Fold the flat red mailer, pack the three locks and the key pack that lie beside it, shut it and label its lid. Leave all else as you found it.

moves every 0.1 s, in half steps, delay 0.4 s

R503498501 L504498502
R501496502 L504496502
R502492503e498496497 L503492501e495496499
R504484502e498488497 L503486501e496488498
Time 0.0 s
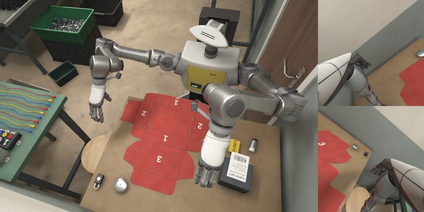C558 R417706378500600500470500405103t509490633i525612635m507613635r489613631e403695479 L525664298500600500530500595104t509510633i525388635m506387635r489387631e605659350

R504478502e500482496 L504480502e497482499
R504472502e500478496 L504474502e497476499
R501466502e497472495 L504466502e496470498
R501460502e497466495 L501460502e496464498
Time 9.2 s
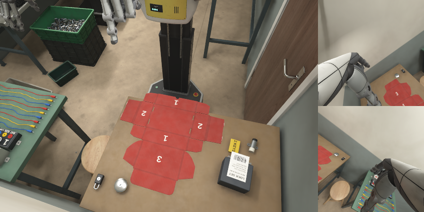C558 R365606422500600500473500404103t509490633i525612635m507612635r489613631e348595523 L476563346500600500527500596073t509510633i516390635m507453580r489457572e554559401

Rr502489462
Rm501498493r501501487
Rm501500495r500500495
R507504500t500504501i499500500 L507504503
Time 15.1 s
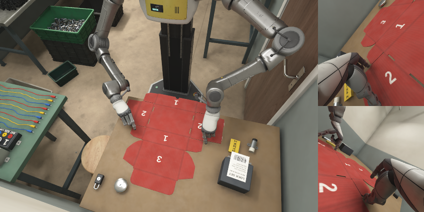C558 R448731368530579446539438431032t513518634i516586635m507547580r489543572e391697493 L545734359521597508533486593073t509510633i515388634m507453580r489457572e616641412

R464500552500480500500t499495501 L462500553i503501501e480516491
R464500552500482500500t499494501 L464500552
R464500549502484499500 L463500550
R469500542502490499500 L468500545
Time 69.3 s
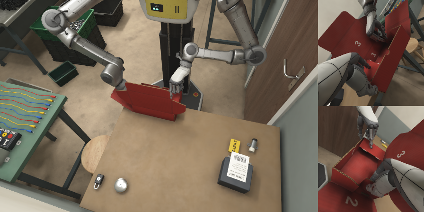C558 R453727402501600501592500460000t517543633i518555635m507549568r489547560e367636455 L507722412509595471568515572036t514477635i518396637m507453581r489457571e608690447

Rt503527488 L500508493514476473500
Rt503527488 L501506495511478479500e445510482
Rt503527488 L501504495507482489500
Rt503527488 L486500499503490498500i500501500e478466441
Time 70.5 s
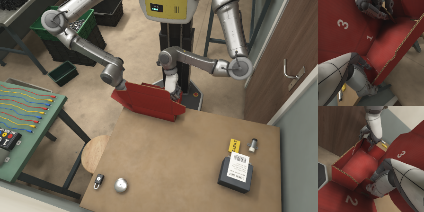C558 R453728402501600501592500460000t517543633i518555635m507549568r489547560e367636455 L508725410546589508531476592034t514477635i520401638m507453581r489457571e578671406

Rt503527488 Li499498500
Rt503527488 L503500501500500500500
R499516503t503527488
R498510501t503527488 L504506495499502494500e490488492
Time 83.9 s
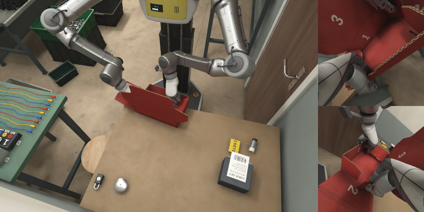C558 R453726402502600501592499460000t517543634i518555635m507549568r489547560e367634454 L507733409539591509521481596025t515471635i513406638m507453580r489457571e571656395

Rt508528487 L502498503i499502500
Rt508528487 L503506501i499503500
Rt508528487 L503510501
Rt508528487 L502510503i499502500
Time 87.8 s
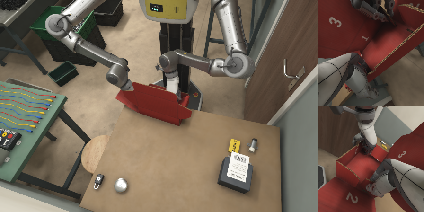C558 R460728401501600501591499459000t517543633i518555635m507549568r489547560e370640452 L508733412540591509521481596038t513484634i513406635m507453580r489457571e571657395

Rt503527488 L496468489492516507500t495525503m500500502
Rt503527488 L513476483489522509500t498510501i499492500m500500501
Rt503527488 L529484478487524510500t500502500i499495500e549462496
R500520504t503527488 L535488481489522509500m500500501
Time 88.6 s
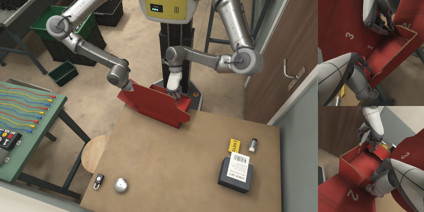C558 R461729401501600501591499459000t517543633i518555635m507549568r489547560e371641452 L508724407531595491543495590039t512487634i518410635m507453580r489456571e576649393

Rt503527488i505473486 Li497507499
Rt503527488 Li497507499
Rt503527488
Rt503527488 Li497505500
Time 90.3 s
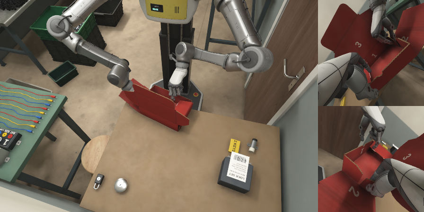C558 R461729401501600501591499459000t517543633i518555635m507549568r489547560e371641452 L507718407511595472554518583036t513486634i516413635m507453580r489456571e585648395

Rt503527488 L542502468488502519500e564480529
Rt503527488 L527500479494502513500e546490526
Rt503527488 L511500491e523496514
Rt503527488
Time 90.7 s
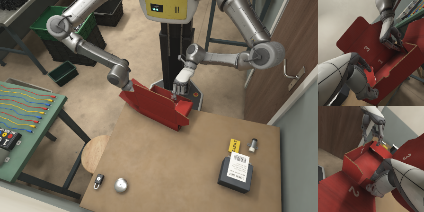C558 R461729401501600501591499459000t517543633i518555635m507549568r489547560e371641452 L510716402490591459554540574037t513486634i516412635m507453580r489456571e597645400

Rt503527488
Rt503527488
Rt503527488
Rt503527488
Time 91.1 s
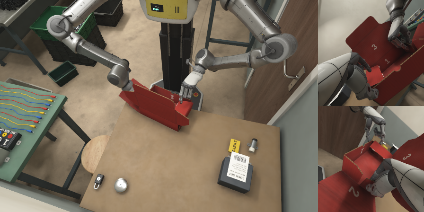C558 R461729401501600501591499459000t517543633i518555635m507549568r489547560e371641452 L516716398481587454550549571037t513486634i516412635m507453580r489456571e607643405

Rt503527488 L499498498
Rt503527488
Rt503527488
Rt503527488
Rt503527488
Rt503527488 L497500499501500497500
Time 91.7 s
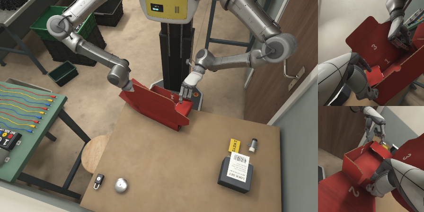C558 R461729401501600501591499459000t517543633i518555635m507549568r489547560e371641452 L516716398481587454550549571037t513486634i516412635m507453580r489456571e607643405

Rt503527488 L495506496504502491500
Rt503527488 L494512494509502483500
Rt503527488 L492516491513504476500
Rt503527488 L491516489515508470500
Rt503527488 L497512490515514470500e472454473
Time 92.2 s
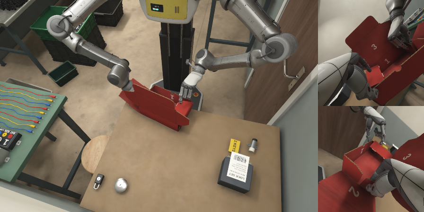C558 R461729401501600501591499459000t517543633i518555635m507549568r489547560e371641452 L516716397482587455551548571037t513486634i516412635m507453580r489456571e607642405

Rt503527488 L501510490514516473500e478450476
Rt503527488 L500508488514514473500e488462484
Rt503527488 L500508488516510472500e486474488
Rt503527488 L499510491518500471500i500501500
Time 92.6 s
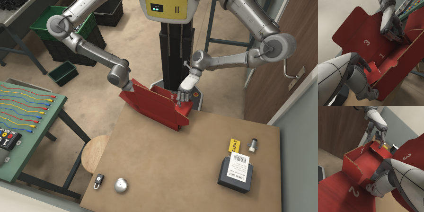C558 R461729401501600501591499459000t517543633i518555635m507549568r489547560e371641452 L515720396497593464562530572038t512487634i516412635m507453580r489456571e603638401

Rt503527488 L498510492518490471500
Rt503527488 L498512492516482472500t500498500i500502500
Rt503527488 L499512491514478473500t500494500i500506500m500500499r500500499
Rt503527488 L504512491513478476500t501490500i501510500m500500496r500500497
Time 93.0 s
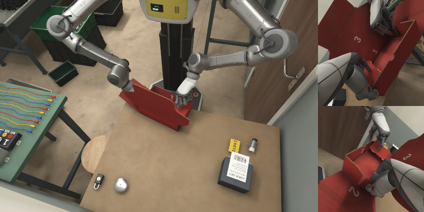C558 R461729401501600501591499459000t517543633i518555635m507549568r489547560e371641452 L516722394514596475572508569038t512487634i516412635m507453580r489456571e599630397

Rt503527488 L510512489511478479500t501489499i501511499
Rt503527488 L513506487511474491500t500490499m500500497r500500497
Rt503527488 L513496487510474501500t500494499m500500497r500500497e507486500
Rt503527488 L514492489509476507500t500497500i499501500m500500497r500500497e516486504
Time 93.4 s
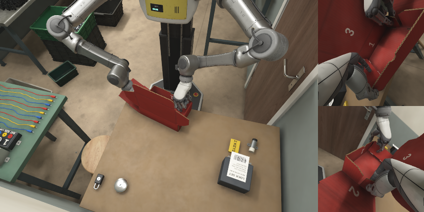C558 R461729401501600501591499459000t517543633i518555635m507549568r489547560e371641452 L517724393535593489562486577036t513486634i516413635m507453580r489456571e587627391

Rt503527488 L511492491507482508500m500500497r500500497e515490505
Rt503526488 L508496493502490503500r500499498
Rt503526488 L509498495m500500501r500499500
Rt503526488 L508500498500496500500m500500502r500500502
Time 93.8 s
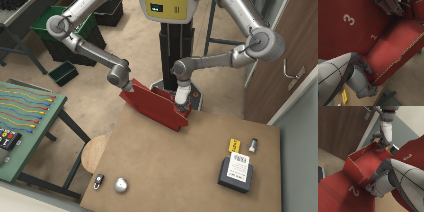C558 R461729401501600501591499459000t517543633i518555635m507549568r489547560e371641452 L519725391540592504547476585024t514477633i518422634m507453575r489456567e583625390

Rt503526488 Lt499507500i499493500m500500503r500500503
Rt503526488 Lm500500503r500501503
Rt503526488 Lt499504501i498496501m500500503r500501505
Rt503526488 Lt500503500i498493501m500500504
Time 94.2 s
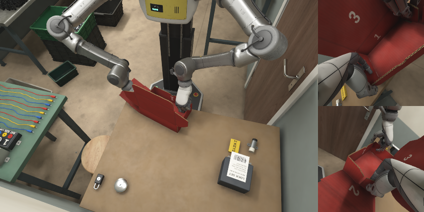C558 R461729401501600501591499459000t517543633i518556635m507549568r489547560e371641452 L519724391538592508543475587024t514477634i518421635m506453573r489455565e585623390

Rt503526488 Lt499503500i497491501m501500504r500500503
Rt503526488 Li497490500m501499505
Rt503526488 Li497491500m501499504
Rt503526488 Li498492499m500499503
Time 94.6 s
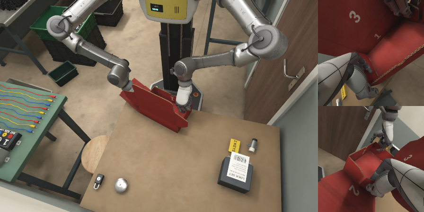C558 R461729401501600501591499459000t517543633i518556635m507549568r489547560e371641452 L520724391538592508542475587031t513483634i518419635m506453577r489457570e585623390

Rt503525488
Rt503525488 L505506497499498498500i498494499
Rt503525488 L505508497496500493500i498495500m500499500
Rt503525488 L503510498495502491500m500500499
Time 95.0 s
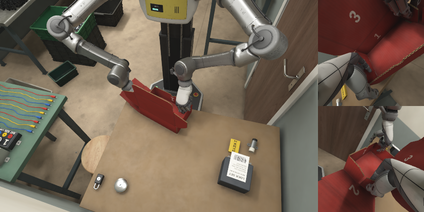C558 R461729401501600500591499459000t518544633i518556635m507549568r489547560e371641452 L520724391537592508542475587037t513486634i516413636m507453582r489457571e585623390

Rt503525489 L503512498494502490500
Rt503525489 L504510500494500490500m500500499
Rt503525489 L507510500495500491500i498496500m500500499
Rt503525489 L506506499497500495500i498497500
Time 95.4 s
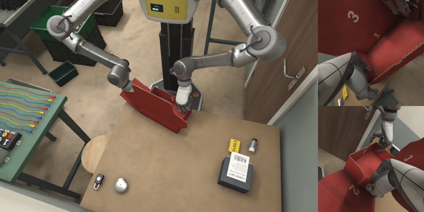C558 R461729401501600500591499459000t518544633i518556635m507549568r489547560e371641452 L520724391540591505542476587038t513486634i516411635m507453582r489457571e584623390

Rt503525489 L508502498
Rt503525488 L510500497i497498500
Rt503525488 L510498497499498498500i497499500
Rt503525489
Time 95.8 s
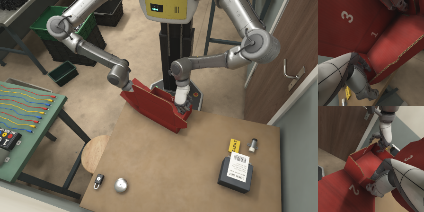C558 R461729401501600500591499459000t518544633i518557635m507549568r489547560e371641452 L520725391546589501543477587039t513486634i517410635m507453581r489457571e579625389

Rt503525489 L507500496i496502500
Rt503525489 Li496503500
Rt503525489 Li495504500
Rt503525489 Li495505499
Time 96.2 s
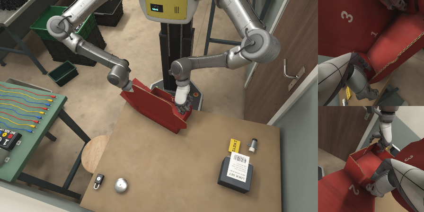C558 R461729401502600500591499459000t518544633i518557635m507549568r489547560e371642452 L520725391546589501543477587040t513486634i518408636m507453581r489457571e579625389

Rt503525489
Rt503525489 Li495506499
Rt503525489
Rt503525489 Li495506499
Rt503525489 L510500497500498500500
Rt503525489 L511500496502500503500
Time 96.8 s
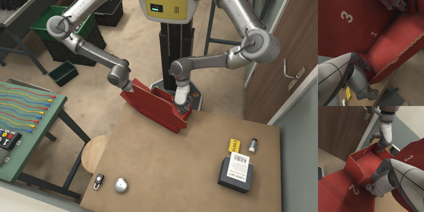C558 R461729401502600501591499459000t518544633i518557635m507549568r489547560e371642452 L520725391546589501543477587039t513486634i517410636m507453581r489457571e579625388

Rt503525489 L511504496503500505500i496505499
Rt503525488 L512508497503500505500
Rt503525488 L512512497502500503500i497505500
Rt503525488 L511516498501498502500
Rt503524489 L510518497i498503500
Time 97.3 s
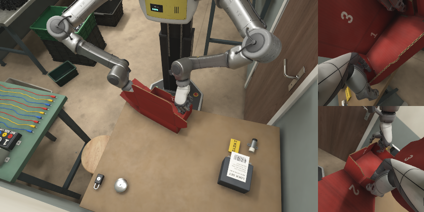C558 R461729401502600501591499459000t518545633i518557636m507549568r489547560e371641452 L520725390545589501545476586038t513486634i516412635m507453581r489457571e581625389

Rt503524489 L511520498i498501500
Rt503524489 L511522498i498499500
Rt503524489 L512520500i498498500
Rt503524489 Li498496500
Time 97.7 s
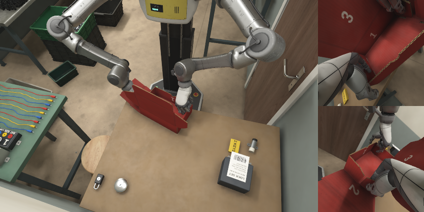C558 R461729401502600501591499459000t518545633i518557636m507549568r489547560e371641452 L520726390541591502548476585036t513486634i515416635m507453581r489457571e584625390

Rt503524489 Li498495500
Rt503524489 Li498494500m500500499r499499502
R496516505t503524489 Li498493500
R497510502t503524489 Li498492501
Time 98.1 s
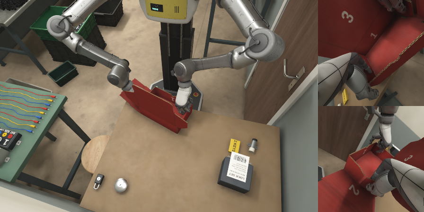C558 R461729401501600500591499460000t518545633i518557636m507549568r489547560e371641452 L520727390541591500548478585035t513486634i515417635m507453581r490457570e584626390

R499504498t503524489 L510520501i498491501r499498502
R501500497t503525489
R501498497t503525488 L510522501i498490500e495502499
Rt503526488 L508526502i498490499
Rt503526487 L508528502m500500501
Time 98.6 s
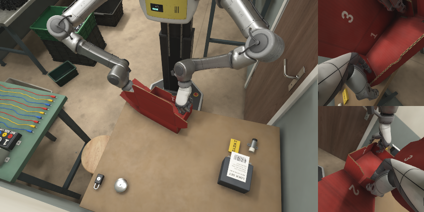C558 R461729401501600501591499459000t518545633i518557636m507549568r489547560e371641452 L520727390541591500547479585035t513486634i516417635m507453580r489457571e583627390

Rt503526488 L510532501i498492499
Rt503526488 Lr500498503
Rt503526488 L511532503
Rt503527488i505472486 Lr499498504
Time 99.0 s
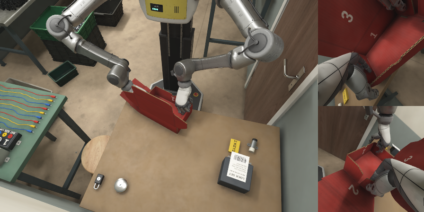C558 R461728400501600501591500459000t517544633i518556635m507549568r489547560e371640451 L520727390541591500547479586037t513486634i516413636m507453580r489457570e583626390

Rt503527488 Li499497500
Rt503527488
Rt503527487 Li499498500r498498505
Rt503527487i505473486 Li499499500
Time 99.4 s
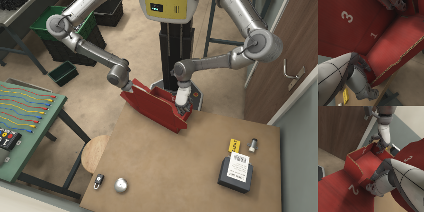C558 R461728400501600501591500459000t517544633i518556635m507549568r489547560e371640451 L520727390541591498547481586039t513486634i516409635m507453581r490457570e582627390

Rt503527487 Lr498497505
Rt503527487 Li498500500
R505502497t502519492i503480491 Lt499504500i498495500
R514500492t500506498i501494498 L511530503m500500499
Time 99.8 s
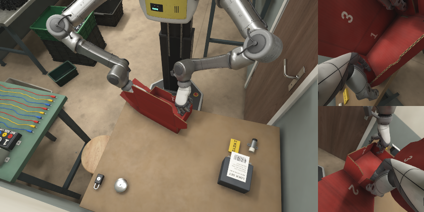C558 R461728400501600501591500459000t517543634i518556636m507549568r489547560e371640451 L520727390541591498547481586039t513486634i516409635m507453581r490457570e582627390

R525498487500500500500t500499500i499500500 Li498494500r499496505
R529498483i499501500
R525498483i500501500 L510528501
R510500497t500501499
R493498511t500499499i499502499 Lr498497505
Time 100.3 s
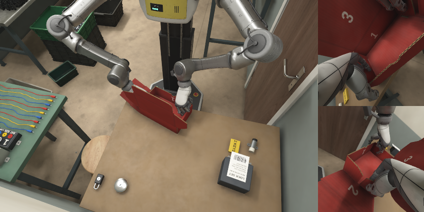C558 R462728400501600501591500459000t517542634i520556636m507549568r489547560e372640451 L520727390541591498547481586042t512489634i516409636m507453581r489457571e583627390

R486496515t499495499i498509499m500500502r500498503 L510528501
R488490514t498489500i497515499m500498507r500499505
R494474510t498487501i499514500m500499505r500499506 Li498496499m500500501
R502456508t498488501i500511500m500499508r500499506
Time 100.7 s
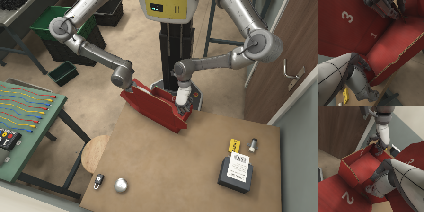C558 R466728398501600501591500459000t517539634i518559636m507549568r489547560e375642448 L520727390541591498547481586044t512490634i516407636m507453580r490457571e582627390

R502446511500502500500t498489500i500509500r500499505
R495444519499508498500t499493500i500507500m500500506r500498504
R483454538496518493500r500499503
R471466557491528489500t500499500
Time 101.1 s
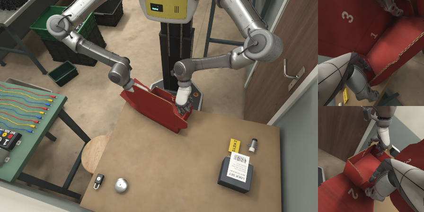C558 R463724401501600501591499459013t515530634i516572635m507547573r489546565e371640451 L520727390541591498547481586044t512490634i517407636m507453580r489457571e583627390

R464474564489532486500 Li497497499
R464478564489532486500
R465480563488532488500 Lr499497504
R468480559488532488500 Li497498500
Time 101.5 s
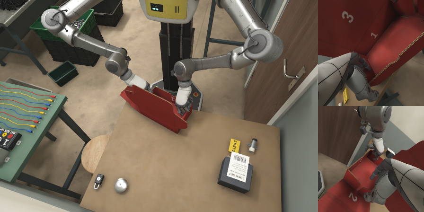C558 R462713406503600499588497453027t514520634i516581635m507547579r489544571e365637459 L520727390540591498547481586044t512490634i517407635m507453581r489457571e583627390

R471484550491528489500
R479490538493520492500
R491496520498510497500 Li498499500m500500499
hold
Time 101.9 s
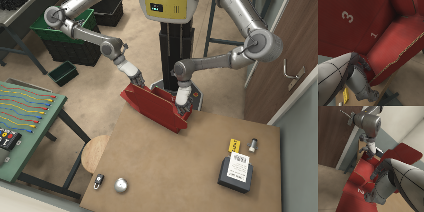C558 R454707420512599488573483434028t514520634i516581635m507547580r489544571e355649486 L520727390541591498546481586044t512490634i516406635m507453581r489457571e583627390

Lr499498504
hold
Li498499500
Lm500500501
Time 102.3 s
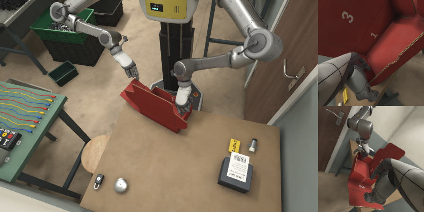C558 R449704429515597481562476425028t514520634i516581635m507547580r489544571e352654504 L520727390540591498547481586044t512490634i516406635m507453581r489456571e583627390

R504502495 Li498500500
R505502492
hold
hold
hold
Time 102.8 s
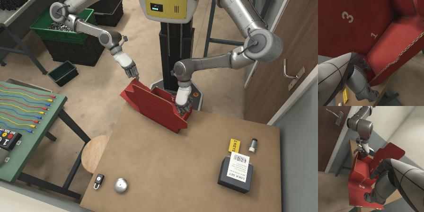C558 R449704429515597481561476425028t514520634i516581635m507547580r489544571e352654503 L520727390540591498547481586044t512490634i516407636m507453580r489457571e583627390

R487514510496500498500
R470528525491500493500
R452542540487502489500
R438550549483502487500
R436560552483500487500
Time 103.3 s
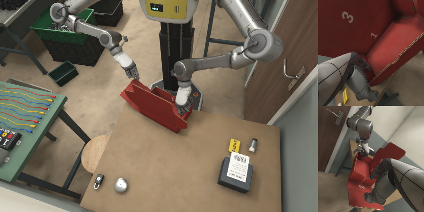C558 R449704428515597481561476425028t514520634i516581635m507547580r489544571e353654503 L520727390540592498547481586044t512490634i516407636m507453581r489457571e583627390

R443564548483498487500 Li498500499
R465568530483500487500
R490568511486502488500
R512554493490502492500 Li498501500r499497504
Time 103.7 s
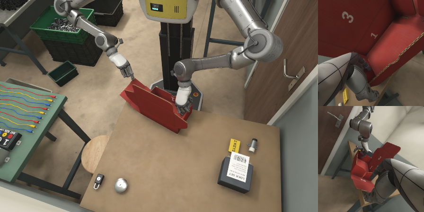C558 R439712436522593472559464427028t514520634i516581635m507547580r489544571e352655526 L520727390540592498547481586044t512490634i516407636m507453581r489457571e583627390

R524536481493500497500
R534520475
R537504473503500501500
R535476472509500507500 Li499502500
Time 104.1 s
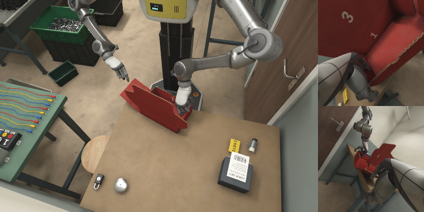C558 R432726443532587461555450433028t514520634i516581635m507547580r489544571e363665548 L520727390541591498547481586044t512490634i516407635m507453581r489457571e583627390

R533448473514500512500
R532438472521500515500
R535438470525500518500
R539442465526500520500
